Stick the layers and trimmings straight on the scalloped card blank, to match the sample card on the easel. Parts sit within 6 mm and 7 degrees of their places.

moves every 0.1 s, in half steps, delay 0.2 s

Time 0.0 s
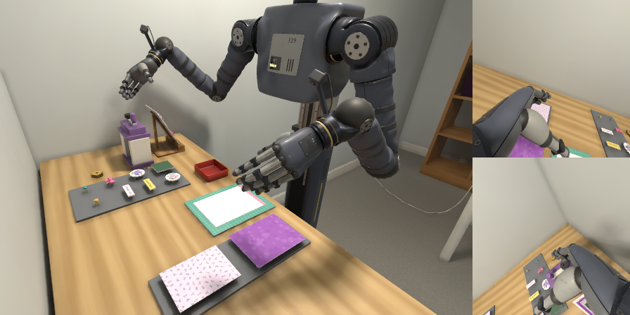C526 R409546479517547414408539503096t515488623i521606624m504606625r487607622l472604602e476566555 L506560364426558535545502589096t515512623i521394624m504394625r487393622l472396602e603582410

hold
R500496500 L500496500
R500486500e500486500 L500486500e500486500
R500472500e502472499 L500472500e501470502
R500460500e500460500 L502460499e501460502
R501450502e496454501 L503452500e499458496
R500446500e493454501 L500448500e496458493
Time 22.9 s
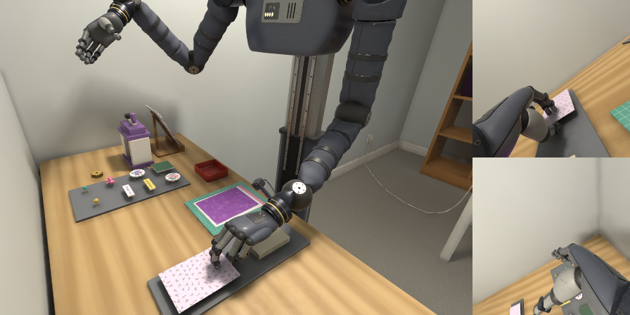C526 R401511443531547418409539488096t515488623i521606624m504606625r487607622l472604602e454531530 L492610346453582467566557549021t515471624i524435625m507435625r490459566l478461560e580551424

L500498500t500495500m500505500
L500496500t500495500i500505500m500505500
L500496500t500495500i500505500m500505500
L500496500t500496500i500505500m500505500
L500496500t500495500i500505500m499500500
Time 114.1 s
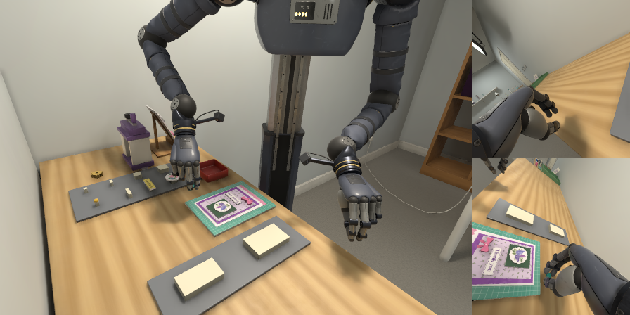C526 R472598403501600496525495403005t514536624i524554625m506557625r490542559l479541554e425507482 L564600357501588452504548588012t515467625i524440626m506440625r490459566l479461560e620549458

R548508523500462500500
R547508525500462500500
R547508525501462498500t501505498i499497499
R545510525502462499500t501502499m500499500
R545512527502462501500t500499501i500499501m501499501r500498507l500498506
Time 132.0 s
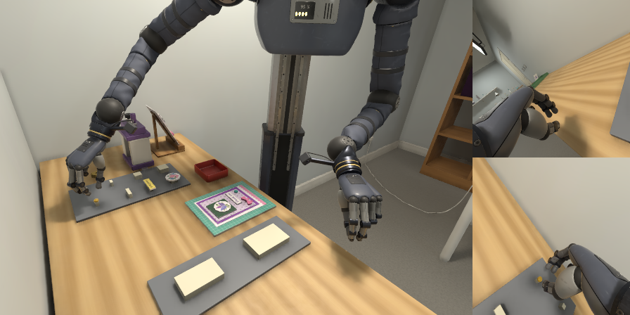C526 R398601399498600496449496414021t515529624i523565625m506565625r490540566l478539560e428509486 L564600357501588452504548588012t515467625i524440626m506440625r490459566l479461560e620549458

hold
R500500500
R500508500
R502518501500498500500
R504526501
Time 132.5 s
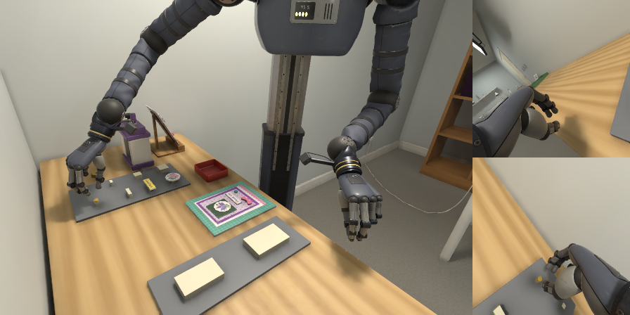C526 R398601399498600496449496414021t515529624i523565625m506565625r490540566l478539560e428510486 L564600357501588452504548588012t515467625i524440626m506440625r490459566l479461560e620549458

R502528501500498500500
R502528501
R502526501499498502500
R499520502
hold
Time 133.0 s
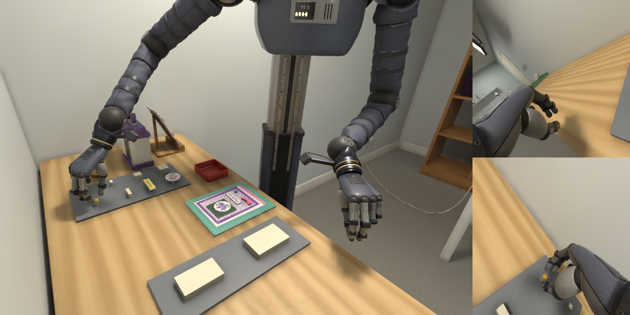C526 R399608399498600496451496413021t515529624i523565625m506565625r490540566l478539560e430514484 L564600357501588452504548588012t515467625i524440626m506440625r490459566l479461560e620549458

R500502500
hold
hold
Rt500506500i500496500m500496500
hold
Rt500506500i500496500m500496500
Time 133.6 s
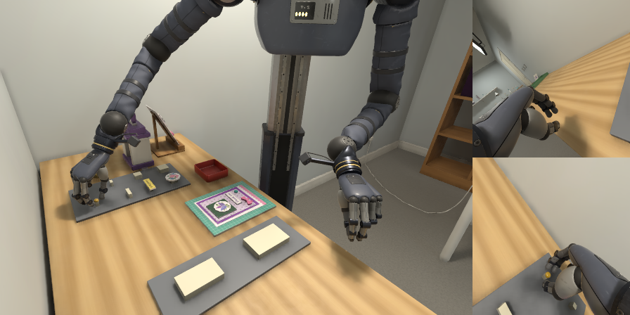C526 R398610399497600496451495413021t515529624i523565625m506565625r490540566l478539560e430515483 L564600357501588452504548588012t515467625i524440626m506440625r490459566l479461560e620549458

Rt500505500i500496500m500495500
Rt501500500i500496500
Rt500499499i500495500m500495500
Ri500499500m500495500
Rm500495500
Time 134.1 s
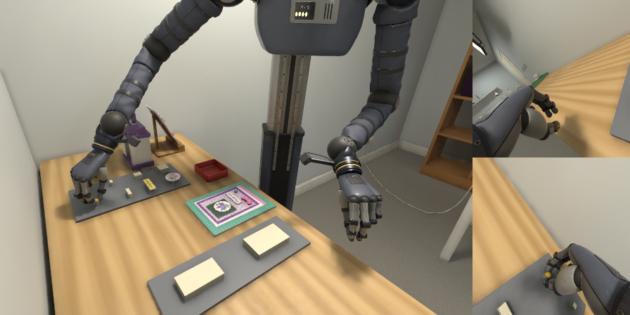C526 R399610400497600496451495413008t515534625i524558626m506557625r490540566l478539560e430515484 L564600357501588452504548588012t515467625i524440626m506440625r490459566l479461560e620549458

Ri500501500m500497500
Rt500504499i500497499m500499499r500500499l501500499
Rr500500497l501500498
Rl500500497
Rr500500497
Rm500498499r500501498l500500498
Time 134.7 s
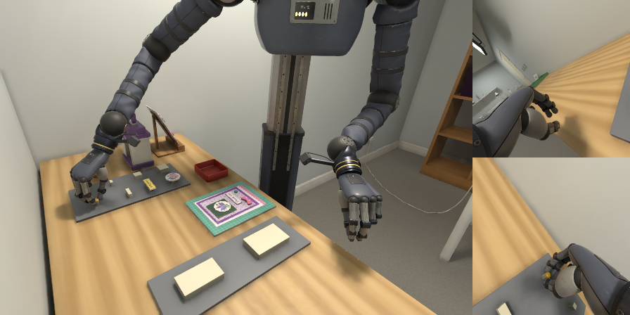C526 R398610399497600496451495413006t515535624i524557625m506554625r490540564l479539558e430515483 L564600357501588452504548588012t515467625i524440626m506440625r490459566l479461560e620549458

Rr500501498l500501498
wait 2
R502494501
R500488500
R500478500
R502472501500498500500
